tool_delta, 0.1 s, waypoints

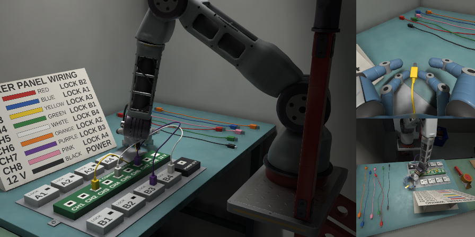R -136 517 1335, -8 50 86, 100 1 9, 47, tips 18 -31 130, 18 32 130, -18 11 144, -18 -19 146. Base. Camera 533, 0 31 95, 100 -1 0

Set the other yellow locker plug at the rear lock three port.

R500500500500500500499t500501500i500500500m500491496r500512498 B500500499
